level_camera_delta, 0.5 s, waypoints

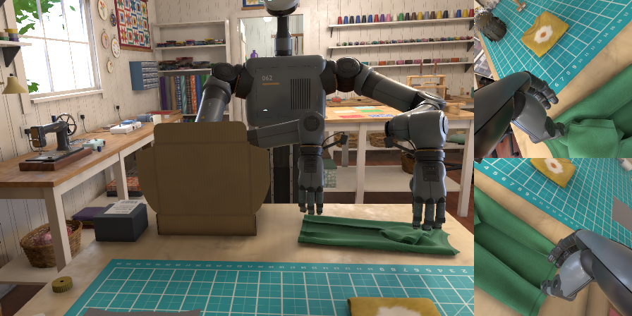R 207 384 965, 9 95 30, -26 32 -91, 34, tips 17 21 123, 26 72 125, 6 72 125, -15 72 121. L 426 374 828, 8 95 29, 25 -31 92, 36, tips 17 -20 124, 26 -73 125, 6 -73 125, -15 -73 121. Base. Camera 470, -1 24 97, 100 4 0

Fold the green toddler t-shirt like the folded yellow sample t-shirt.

R485499507500504500501t500500500i500500500m500500500r500501500 L480499500500504500500t500500500i500500501m500500500r500500500 B507500509
